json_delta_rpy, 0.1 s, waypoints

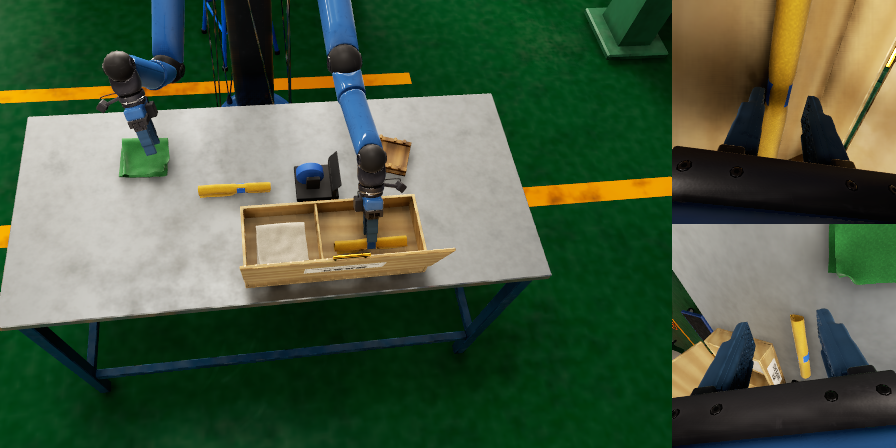R 540 -323 1009, 51 18 -84, -86 4 -51, 60. L 842 242 909, 58 -3 -82, 82 -4 58, 37. Base. Camera 1534 -88 2312, -46 15 -88, 17 98 8

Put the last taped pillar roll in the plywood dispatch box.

{"right": {"position": {"x": 0.1, "y": 0.2, "z": -0.1}, "rotation": {"roll": 0.1, "pitch": 0.3, "yaw": 0.3}}, "left": {"position": {"x": -2.3, "y": -0.1, "z": 3.0}, "rotation": {"roll": 0.2, "pitch": 0.4, "yaw": 0.0}, "grip": 0.38}, "base": {"forward": -0.1, "left": -0.5, "turn_left": 0.0}}
